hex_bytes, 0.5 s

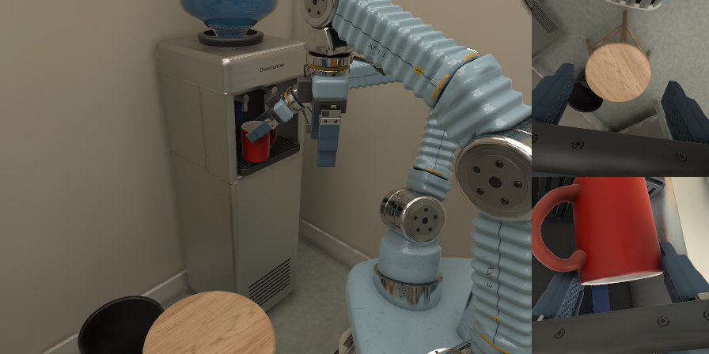R -30 419 986, -74 66 12, -15 0 -99, 78. L 95 276 587, 0 100 0, -1 0 -100, 94. Camera 1187, 0 50 87, 100 0 0

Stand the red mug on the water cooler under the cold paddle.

7BC7EA8CB80080080044F800800800800800800000
